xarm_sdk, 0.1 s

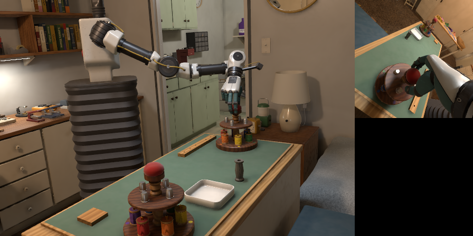R 552 -422 173, 0 0 -100, -54 -84 0, 58, tips 16 11 124, 25 83 125, 6 84 125, -10 41 58, -22 41 52. Base. Camera 115 -1718 479, 14 96 -24, 99 -16 -7
arm.set_servo_cartesian([552.2, -421.8, 172.7, -179.9, 0.2, -32.7])
arm.set_gripper_position(511)
arm.move_thumb(16.3, 10.6, 124.4)
arm.move_index(24.5, 82.8, 125.5)
arm.move_middle(6.5, 83.8, 125.4)
arm.move_ring(-10.0, 41.5, 57.8)
arm.move_little(-22.0, 40.7, 52.5)
base.move(0.0, 0.0, 0.0)

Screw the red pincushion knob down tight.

arm.set_servo_cartesian([551.7, -421.4, 173.5, -180.1, 0.2, -26.1])
arm.set_gripper_position(517)
arm.move_thumb(15.7, 10.2, 124.3)
arm.move_index(23.5, 82.8, 125.5)
arm.move_middle(6.5, 82.8, 125.4)
arm.move_ring(-10.1, 40.9, 63.2)
arm.move_little(-21.1, 39.6, 56.2)
base.move(0.1, -0.1, 0.0)
